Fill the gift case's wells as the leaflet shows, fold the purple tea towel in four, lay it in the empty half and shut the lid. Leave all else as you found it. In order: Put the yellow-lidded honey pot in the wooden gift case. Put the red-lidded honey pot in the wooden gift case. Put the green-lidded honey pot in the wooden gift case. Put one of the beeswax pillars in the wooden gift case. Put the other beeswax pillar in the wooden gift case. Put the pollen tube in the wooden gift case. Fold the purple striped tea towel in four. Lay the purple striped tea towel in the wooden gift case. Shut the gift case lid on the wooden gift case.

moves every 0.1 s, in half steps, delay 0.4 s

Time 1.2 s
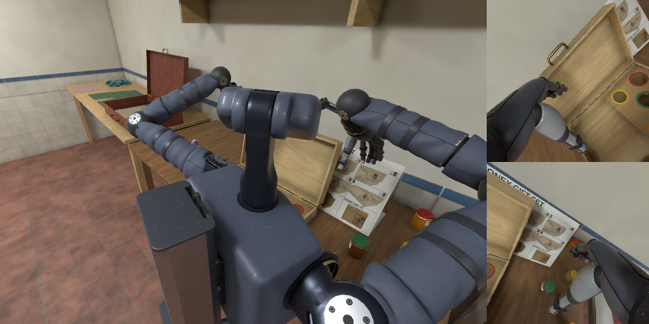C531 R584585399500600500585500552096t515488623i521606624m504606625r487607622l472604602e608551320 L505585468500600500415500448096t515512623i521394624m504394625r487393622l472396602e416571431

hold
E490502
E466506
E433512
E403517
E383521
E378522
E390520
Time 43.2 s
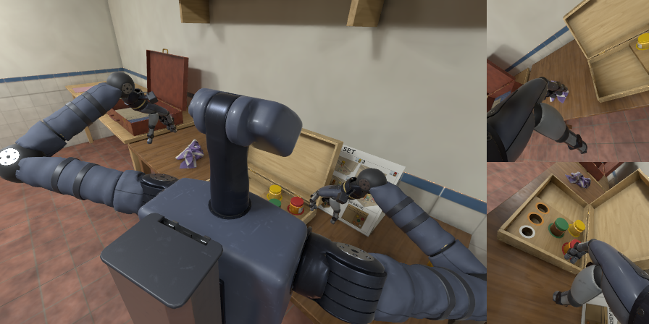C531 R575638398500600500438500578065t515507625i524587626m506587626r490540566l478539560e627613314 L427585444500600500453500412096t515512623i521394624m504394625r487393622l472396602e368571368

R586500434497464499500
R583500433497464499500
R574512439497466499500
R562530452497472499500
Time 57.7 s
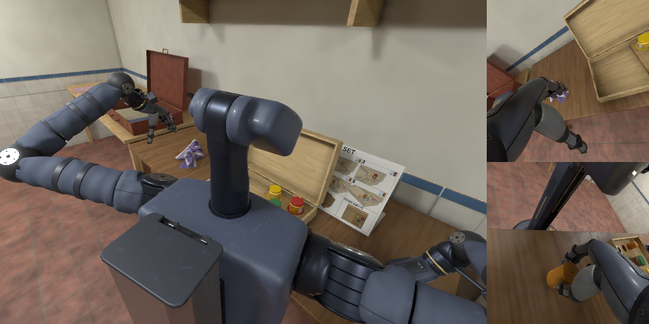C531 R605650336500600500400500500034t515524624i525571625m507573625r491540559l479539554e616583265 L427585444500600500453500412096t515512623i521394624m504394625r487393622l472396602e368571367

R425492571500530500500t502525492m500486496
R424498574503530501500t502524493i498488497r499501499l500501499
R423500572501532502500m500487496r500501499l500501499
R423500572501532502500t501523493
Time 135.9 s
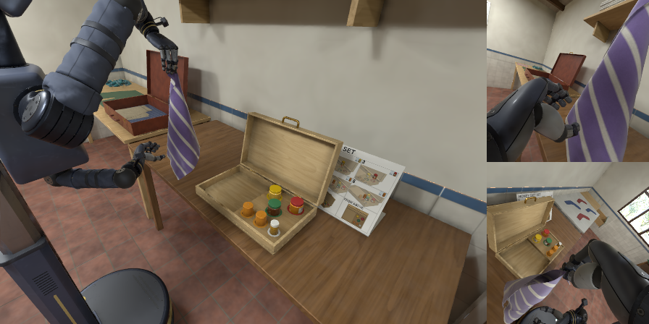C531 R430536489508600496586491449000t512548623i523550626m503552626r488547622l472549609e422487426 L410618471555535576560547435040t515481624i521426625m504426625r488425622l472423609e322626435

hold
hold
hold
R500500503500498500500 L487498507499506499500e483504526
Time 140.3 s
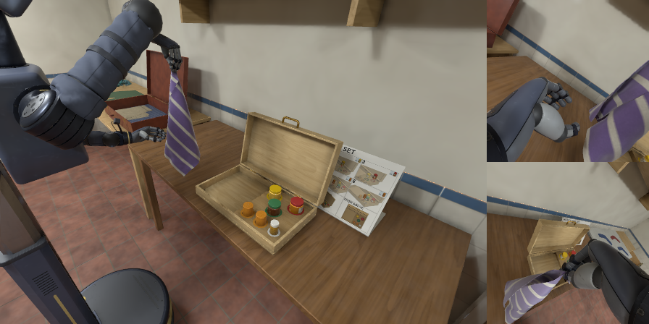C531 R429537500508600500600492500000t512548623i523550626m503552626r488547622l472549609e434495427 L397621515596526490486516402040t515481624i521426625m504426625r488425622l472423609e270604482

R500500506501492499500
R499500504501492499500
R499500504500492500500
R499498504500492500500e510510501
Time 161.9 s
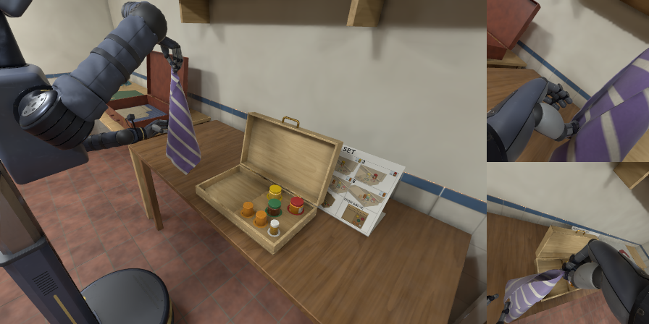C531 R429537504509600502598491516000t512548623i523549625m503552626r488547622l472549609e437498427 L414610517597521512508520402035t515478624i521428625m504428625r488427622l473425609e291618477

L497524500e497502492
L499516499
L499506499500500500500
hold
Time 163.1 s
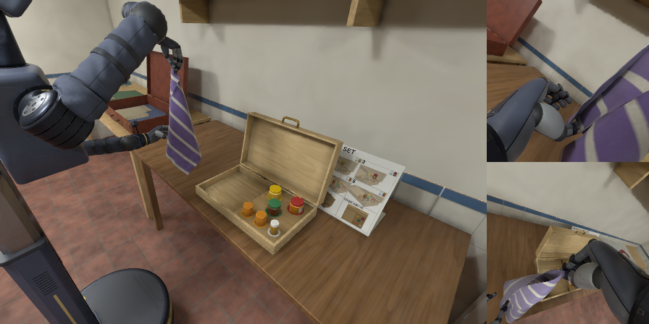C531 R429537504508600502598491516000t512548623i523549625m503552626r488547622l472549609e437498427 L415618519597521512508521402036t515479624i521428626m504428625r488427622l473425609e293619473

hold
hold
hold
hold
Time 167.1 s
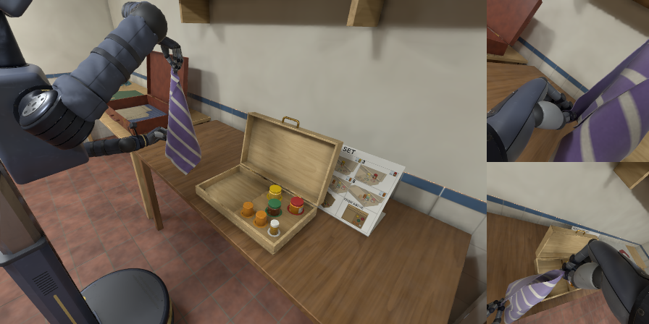C531 R429537504508600502598491516000t512548623i523549625m503552626r488547622l472549609e437498427 L414619516597521512508521403000t515459625i521450625m503454624r487454622l473451609e292620471

R496534485502488510500 L458468526499522524500
R497534483502488510500 L457466528499522527500
R495532482503488511500 L455466529499522527500
R494532480503488511500 L454466528499522527500
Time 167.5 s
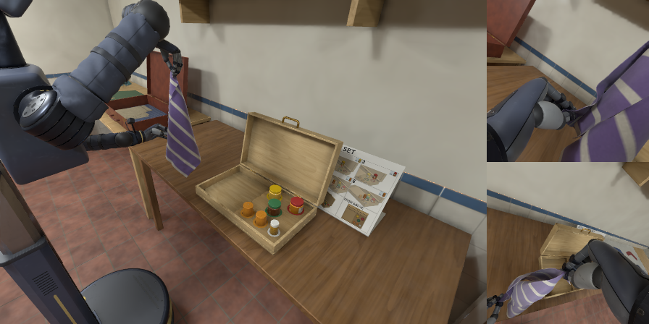C531 R428541501504600503598496522000t512548623i523549625m503552626r488547622l472549609e440497423 L410616518596528506500521402000t516459625i521450626m503454624r487454622l473451609e285614481

R494530480502488510500 L454466528499522527500
R493530482502488510500 L454466528499522527500i497521490
R491530480502488510500 L455468526499522524500
R491528480502488510500 L458470523499520524500
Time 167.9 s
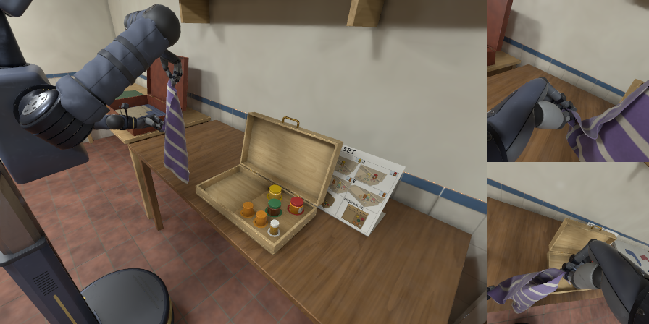C531 R426549498495600505595503530000t512548623i523549625m503552627r488547622l472549609e448500419 L400610524588546491480519404000t516458624i522449626m503454624r487454622l473451609e273590500

R491526480503488511500 L458472518499518524500
R490526479503488511500 L458472515499518524500
R488526478500486511500 L456472513499520524500
R485528475502486513500 L452472509499522524500
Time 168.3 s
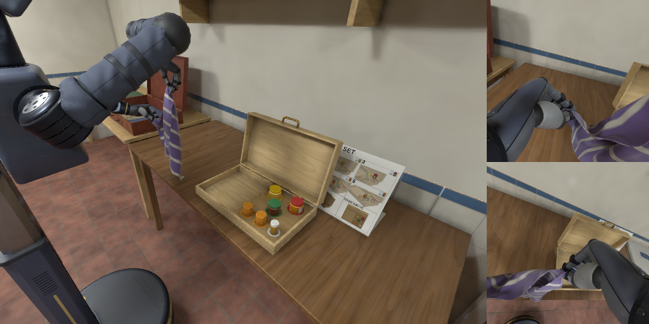C531 R424556493488599506592509539000t512548623i523549625m503552627r488547622l472549609e455504415 L389603529575562477462513409000t516457624i522449626m503454624r487454622l473451609e265565508

R484532473502486513500 L449472509498522525500
R483530472503484511500 L449470506499524527500
R481530471504484513500 L449470506499524527500
R481530471503484514500 L449472509499524527500
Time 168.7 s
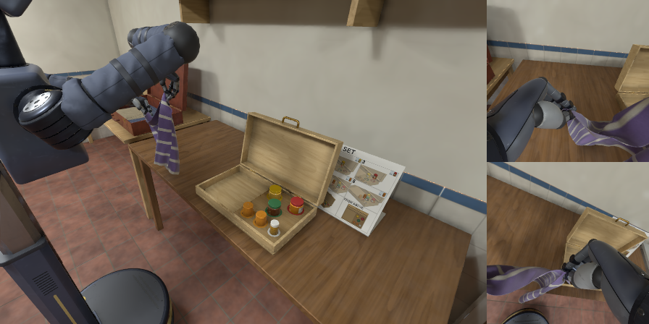C531 R421562489479598505586516548000t511548623i523549625m503552627r488547622l472549609e461508411 L379597533558575468448504415000t516456624i522448626m503454624r487454622l473451609e261552508

R483530472503484514500 L449472509499524527500
R483530472502484513500 L449470509499522527500
R483530472502486513500 L451472508498522525500
R483528472503486514500 L456476508499520524500
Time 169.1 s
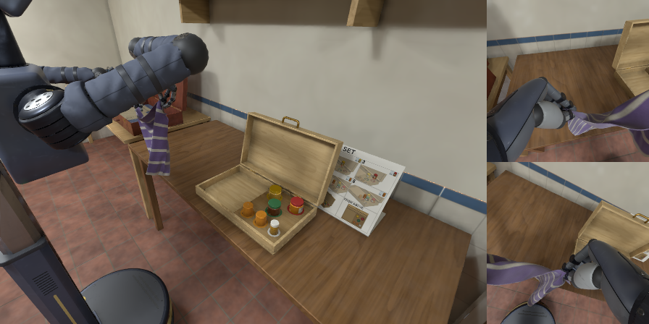C531 R417569483469595505578522558000t511548623i523549625m503553627r488547622l472549609e467515406 L367591534536584459435491425000t516456624i522448626m503454624r487454622l473451609e258548506

R483526475503486511500 L465480508500516520500
R488520480503488508500 L473488505500512514500
R491514486502492507500 L484492502500506508500
L493496502499502504500
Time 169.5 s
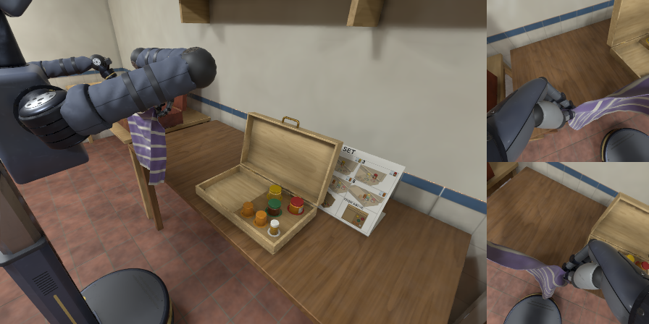C531 R413575476459591502568529567000t511548623i523549625m503553627r488547622l472549609e472522401 L354585536512588454426477437000t516455624i522448626m503454624r487454622l473451609e259547507

L499500501
R500500500
hold
hold
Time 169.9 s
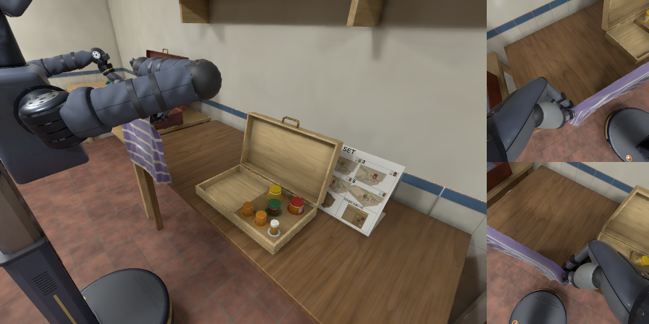C531 R409580472453588500560532573000t511548623i523549625m503553627r488547622l472549609e475527396 L348582537498588453424469444000t516455624i522447626m503454624r487454622l473451609e261547508

hold
hold
hold
R500504500 L500504500
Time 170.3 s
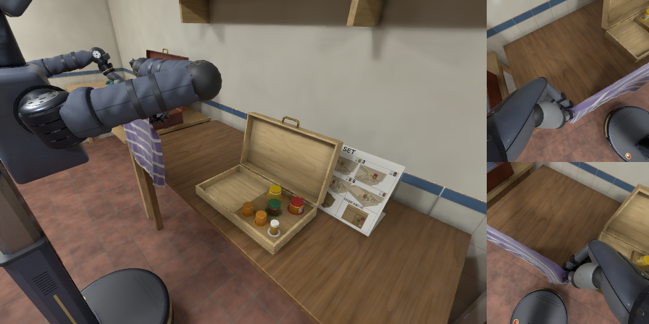C531 R409580472453588500560532574000t511548623i523549625m503553627r488547622l472549609e475527396 L347582537498588453424468444000t516455624i522447626m503454624r487454622l473451609e261547508

R500516500e499514501 L500516500e500512500
R500534500e499530501 L500534500e499526499
R500546500e500542500 L500546500e499536499
R500546500e500544500 L500546500e499540499
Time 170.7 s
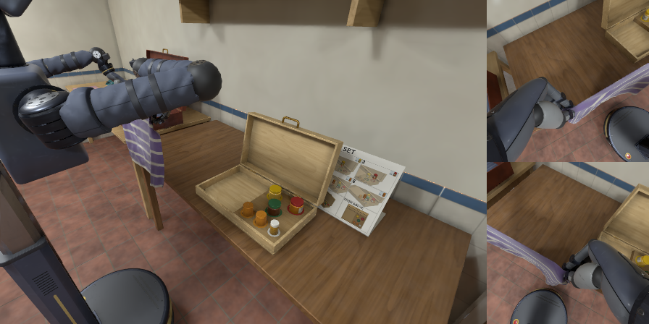C531 R409580472453588500560532573000t511548623i523549625m503553627r488547622l472549609e475527396 L347582537498588453424468444000t516455624i522447626m503454624r487454622l473451609e261547508

R501540499e500542500 L500540500e500542500
R501534499e500536500 L499534499e500536500
R501530499e500532500 L499532499e500532500
R500520500e499524499 L500520500e501528501
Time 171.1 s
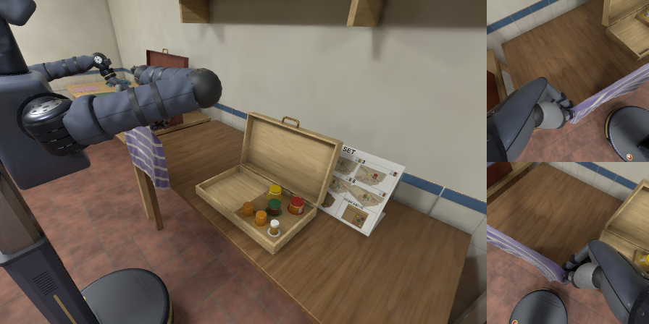C531 R409587472453588500560532573000t511548623i523549625m503553627r488547622l472549609e475533397 L347589537498588453424468444000t516455624i522447626m502454624r487454622l473451609e261552508

Re497514500 Le501518504
R500500500
hold
hold
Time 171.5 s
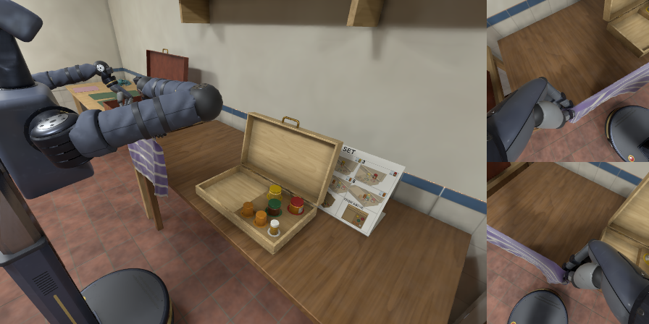C531 R409595472453588500560532573000t511548623i523549625m503553627r488547622l472549609e475542397 L347597537498588453424468444000t516455624i522447626m502454624r487454622l473451609e261561508

hold
hold
hold
R499520499 L496520501
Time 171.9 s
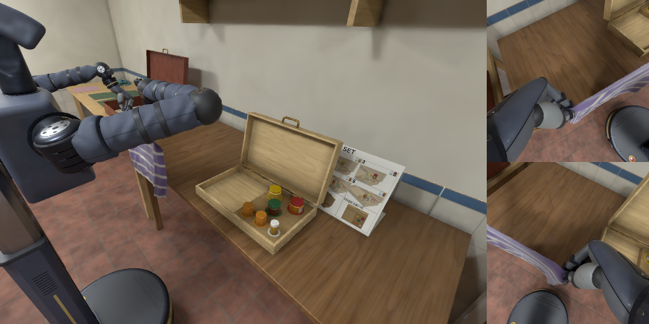C531 R409596472453588500560532573000t511548623i523549625m503553627r488547622l472549609e475543396 L347598537498588453424468444000t516455624i522447626m502454624r487454622l473451609e261563508

R499544496499500501500 L494544503500502503500
R503564500 L494564509
R513574510501500499500 L502572518500500500500
R532568528504504493500e500534511 L523566534506496494500
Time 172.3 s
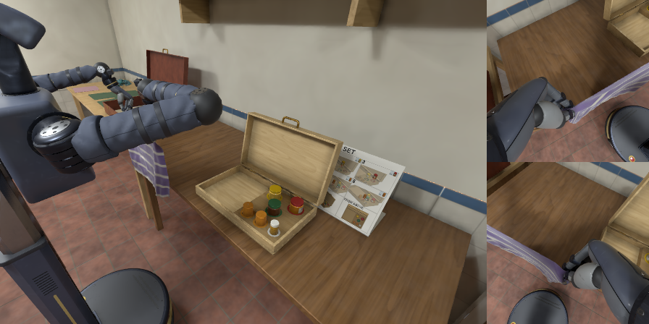C531 R409596472453588500560532573000t511548623i523549625m503553627r488547622l472549609e475543396 L347598537498588453424468444000t516455624i522447626m502454624r487454622l473451609e261563508

R549552545511506489500e497524511 L545552549511494489500
R559540554514508486500e500518506 L555540556514492486500
R565534557515508484500 L560534558515492484500
R566530558517508483500 L562530560517492483500e541524523
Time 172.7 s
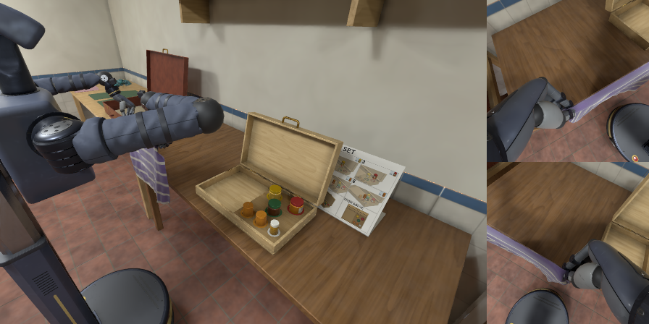C531 R410609472453588499560533573000t511548623i523549625m503553627r488547622l472549609e476551398 L347611539496588453424467445000t516455624i522447626m502454624r487454622l473451609e261564508

R567526560517508483500 L563524561517492483500e543516522
R567522560514508486500 L565520560514492486500
R569518561513508487500 L567516563513492487500
R569512564511506489500 L567512565511494489500
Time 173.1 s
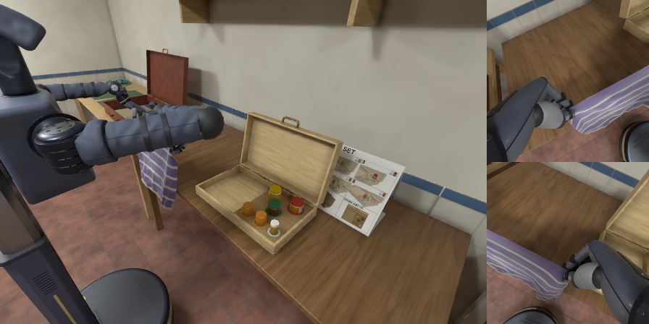C531 R422620484462592509566520572000t511548623i523549625m503553627r488547622l472549609e476556400 L358621551507592461424480439000t516455624i522447626m503454624r487454622l473451609e268570513

R570510565510506490500e490508524 L566510564510494490500
R572510564510506490500 L567508563511494491500
R570508563510504490500 L567508563511494491500e578514517
R570506563511504491500 L567508563510494490500
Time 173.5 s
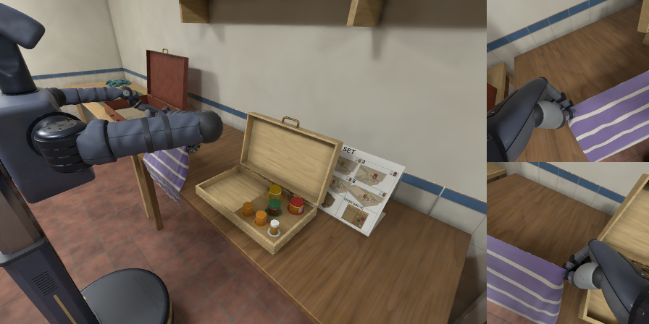C531 R437625498473594521571505570000t511548623i523549625m503553627r488547622l472549609e475560403 L373626565519594471426495433000t516455624i522448626m503454624r487454622l473451609e280575518

R570508563511506491500 L567508563510494490500
R567508560510506490500e479514533 L563510558510496490500
R560506556510504490500e478512534 L556508554508496491500
R546502542507504493500e481510529 L542506540507496493500
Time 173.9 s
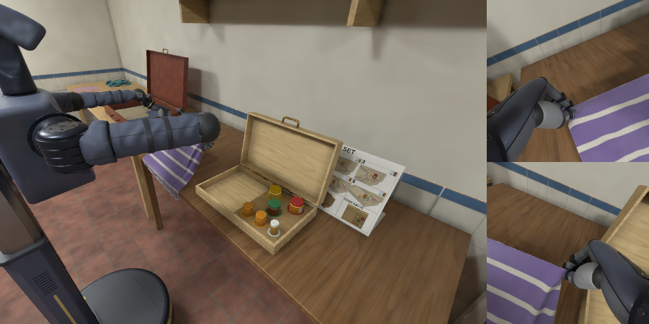C531 R451628511479594526573497568000t511548623i523549625m503553627r488547622l472549609e472563409 L387628578526594478428503431000t516455624i522448626m503454624r487454622l473451609e297580523

R530502526506504494500 L527504526
R516498512 L512500514504498499500
hold
hold
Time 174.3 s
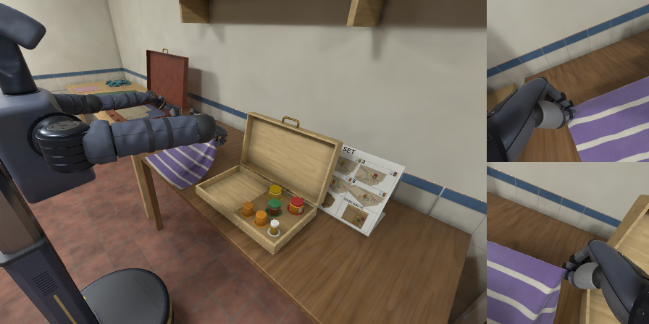C531 R467630526487593534575487565000t511548623i523549625m503553627r488547622l472549609e468567416 L403631593534593485431513429000t516455624i522448626m503454624r487454622l473451609e318583524

hold
L500500500
hold
hold
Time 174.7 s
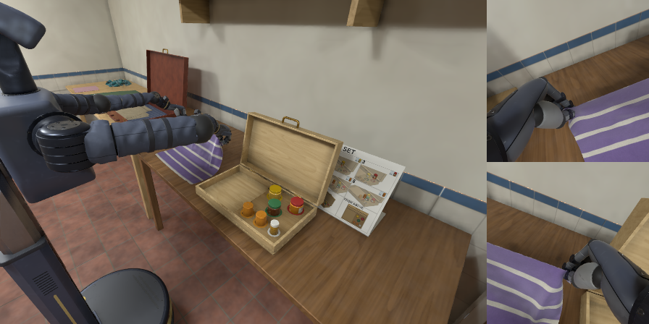C531 R471630530490593536576484563000t511548623i523549625m503553627r488547622l472549609e465568419 L407631597535593487432516429000t516455624i522448626m503454624r487454622l473451609e326583523

hold
hold
R489510489501500499500 L487510490501498499500
R473522476503502497500 L474524478504496496500
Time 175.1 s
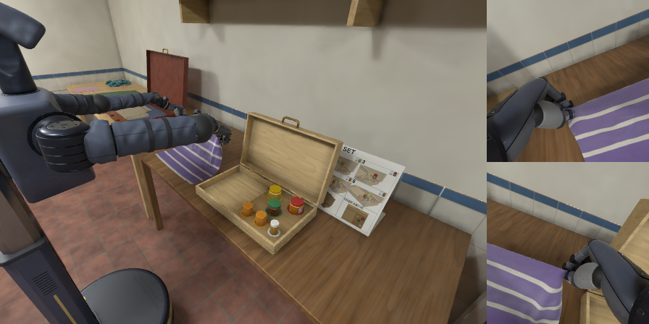C531 R471630530490593536576483563000t511548623i523549625m503553627r488547622l472549609e465568419 L407631597535593488432516428000t516455624i522448626m503454624r487454622l473451609e326583523

R458534462506504494500 L458536465504496493500
R447540454508504491500e512532473 L448542456506496491500
R443544450508504489500e507536479 L443546450511494491500
R441544449507504484500e501540484 L443544447515494490500
R444540451505506483500e496542490 L447540448517496491500
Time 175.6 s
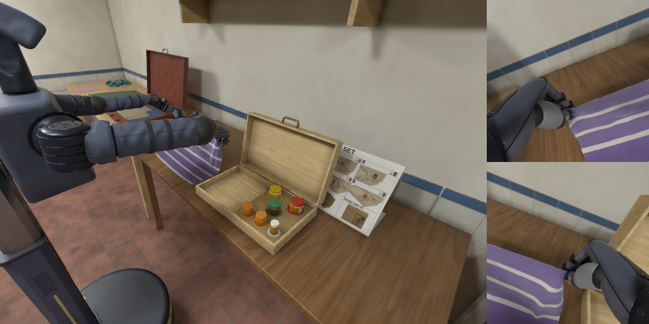C531 R469633527491592537576482562000t511548623i523549625m503553627r488547622l472549609e467570417 L404634595537593490433518428000t516455624i522448626m503454624r487454622l473451609e319586523

R450536457505506483500e490538499 L453536451515496493500
R451536458504504482500e486536506 L457534453517496494500e436544457
R451540458503504480500e482540507 L460538453520496494500
R453542460503504480500e476540513 L460542455520496497500
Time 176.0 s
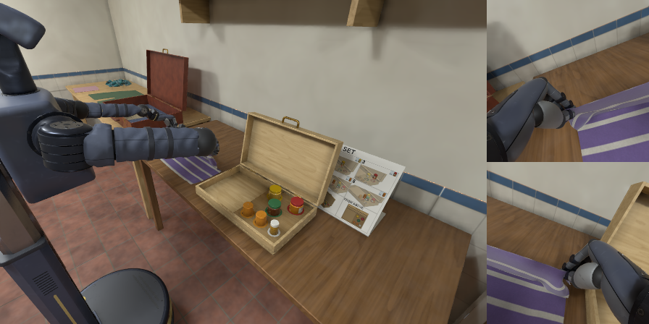C531 R457642517501590543576471559000t511548623i523549625m503553627r488547622l472549609e468578412 L393643585542591499438529427000t516455624i522448626m503454624r487454622l473451609e296590520

R456544463501502482500 L461542460518498498500
R460544467498502484500 L466542467516498498500
R467542474498502487500 L471540472513498498500
R476538479498502490500 L478536476511498500500
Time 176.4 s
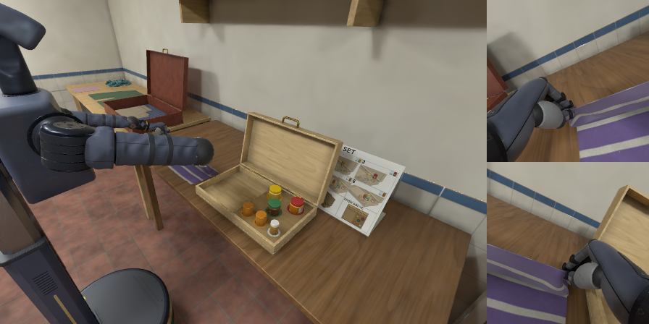C531 R446650507516588545573459554000t511548623i523549625m503553627r488547622l472549609e465587413 L383651575546588513442541430000t516455624i522448626m503454624r487454622l473451609e281599510

R480534483498502493500e479522510 L484534482509498503500
R486532486497500494500 L486530486506500503500
R489526489497500494500 L489526489506500503500
R493518493496500496500 L493518493
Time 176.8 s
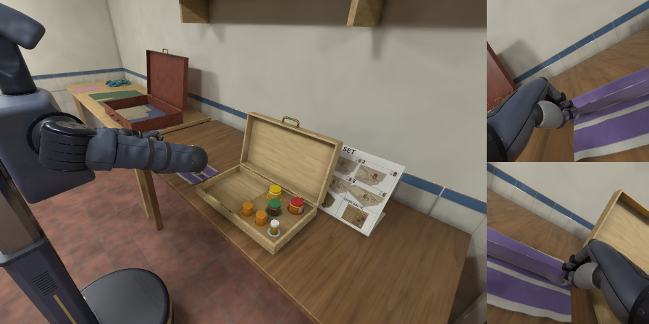C531 R438659500527585545568450553000t511548623i523549625m503553627r488547622l472549609e460595415 L375660568547585525443550435000t515455624i522448626m503454624r487454622l473451609e275612497

R497508497 L499508496
R499502499
hold
hold
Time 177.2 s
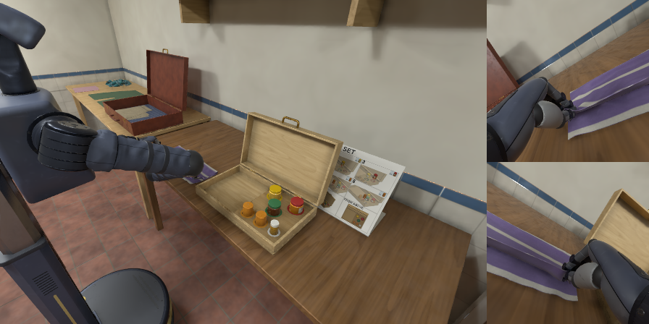C531 R434666496532584544566447553000t511548623i523549625m503553627r488547622l472549609e456600416 L372667565545584530443553437000t515455624i522448626m503454624r487454622l473451609e275618489

hold
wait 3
Li497520491
R500494500t507523488i497484493m502491495r500501500l500501500 L500494500t503475487i497518492m502505497r500498500l499498501
R500490500t505511495i498492496m502494496r500503500l500503500 L500488500t501486494i498509496m501501499r500496500l499497501
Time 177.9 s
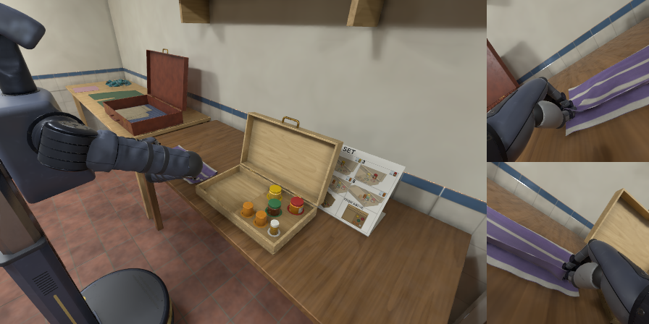C531 R434667496532585543566448554000t511548623i523549625m503553627r488547622l472549609e455600416 L372668564545584530443553437000t515455624i522448626m503454624r487454622l473451609e275619488

R501492499t504488501i499508500m501506500r500509500l499515501 Lt500508500i500495499m501488501r500489500l499487501
Rt505485502i500514501m500508500r500513500l500518501 Lt499515501i499488500m501488500r500486500l500482501
Rt506480501i499517500m501507497r500510500l501513500 Lt499518501i499485500m501486500l501487500
Rt504485500i499513499m501507498r500508500l501505499 Li499491499m501488500r500492500l501495499
Rt500494500i500504499r500506500 Lt500504500i499498499m500493501l500499499
R500500500t499500500i500499500m500502501r500504500 Lt500499500i500502499m500498501r500497500
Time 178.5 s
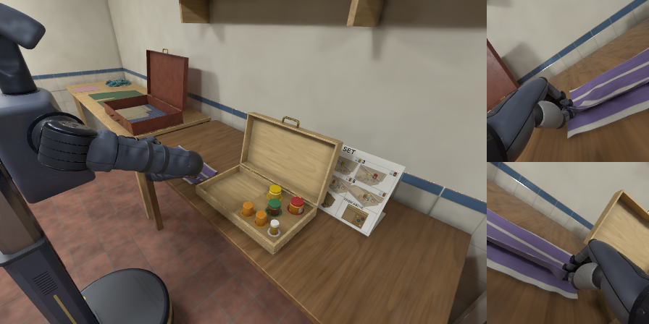C531 R434666496532584543566448554000t511547623i522550625m503554627r488549622l472552609e456600416 L372666564545584530443553437000t516455624i522447626m503453624r487451622l472448610e274618489

Li500502500l500499500
R500498497 L497498500
R505490483 L483488506
R509478467e525482483 L469476512
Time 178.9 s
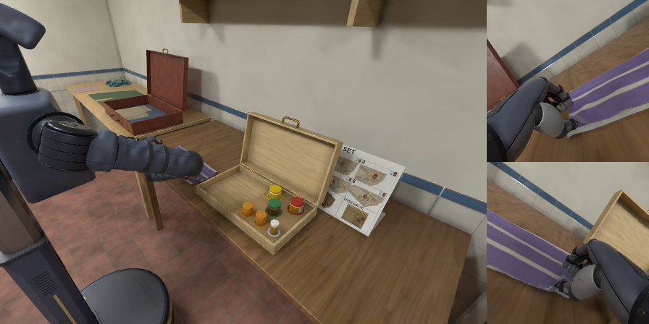C531 R434666496532584543566448554023t516527624i521566625m504564625r488563622l472567609e456600416 L372666564545584530443553437023t515472624i521434625m504435625r487436622l472434609e274618489

R509460464e529474481 L466460512
R508444474t500496500i500505500m500505500r500505500l500504500e531468483 L475446509t500504500i500496500m500496500r500496500l500496500
R500446492497494500500t500487500i500513500m500513500r500513500l500512500e524464493 L497444503501506504500t500513500i500487500m500487500r500487500l500488500
R490454507494486500500t500481500i500519500m500516500r500513500l499518500e518460501 L520452497502514507500t500519500i500481500m500486500r500481500l499482500
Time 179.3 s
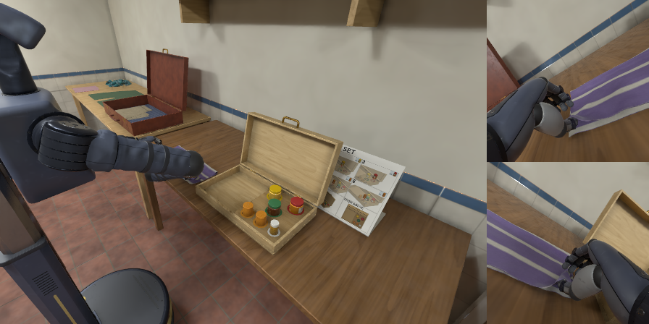C531 R434665495532585543566448554020t515529624i521564625m504564625r488565622l472567609e457599415 L370665565545584530443553437020t515471625i521436625m504436625r487435622l472433609e273617489

R482474521490476499500i500515500m500515500r500512500l501514500 L540474494504524510500m500485500l500486500
R478492529487470499500r500509500 L548492491504530513500
R476498527487472499500l501503500 L544498492504528513500l501497500
R478500523489474500500 L538500492503524511500m500498500
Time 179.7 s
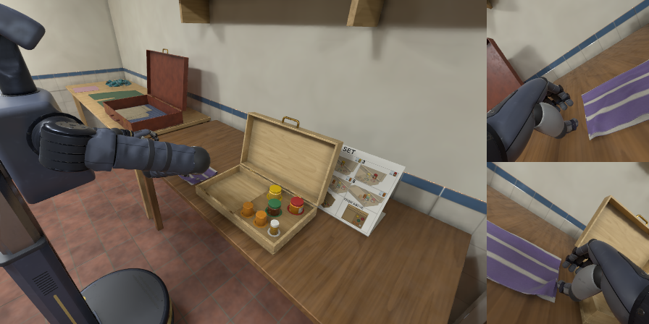C531 R435655489531585543564448556030t515525624i521569625m504569625r488570622l472572610e463592412 L365655567544584530441553439029t515475625i521431625m504431625r487430622l472428610e266608493

R481498520490476499500 L537500491503522511500
R483498520490478499500e500476511 L535498492504522510500
R483498520492478500500e500474511 L534500491503522508500
R481500520492478500500e499474513 L535502492503522508500
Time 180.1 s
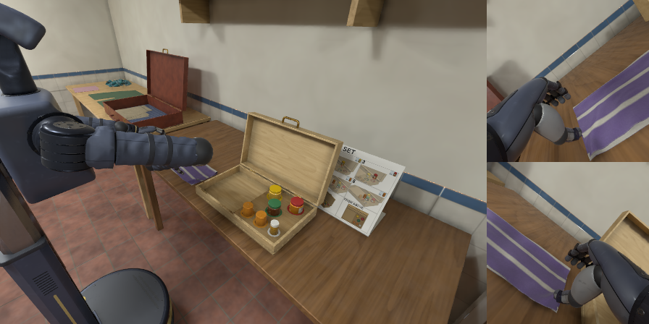C531 R431651494524588541551453572059t515510624i521584625m504584625r488584622l473586610e465586414 L375652565542587524426549454058t515490625i521416625m504416625r487415622l472414610e271594507

R478500523489474500500 L541500492503524511500
R476498527487470499500 L545500491506528514500
R475498529487470499500 L549498489507530515500
R474500530486468500500e488462527 L551500488504532515500
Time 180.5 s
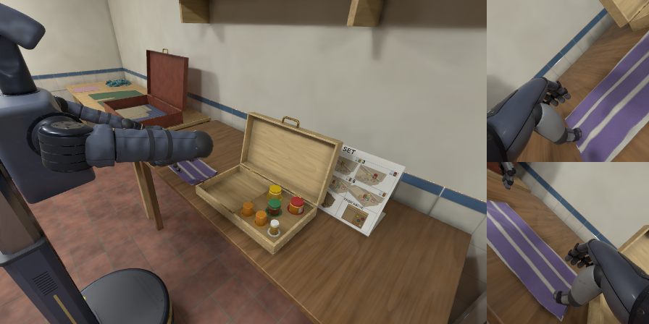C531 R426651499518591538537458583060t515509624i521584625m504584625r488585622l473587610e465580416 L383652563539590520416544468059t515490624i521416625m504416625r487415622l473413610e280582517

R474500530486466500500e486464526 L552500489504532515500e596456515
R472498532486466500500e483470526 L551500491506532517500e591470504
R471498530484468499500 L552500489506532517500e588480501
R471498530486468497500 L554500488506532514500e585490496
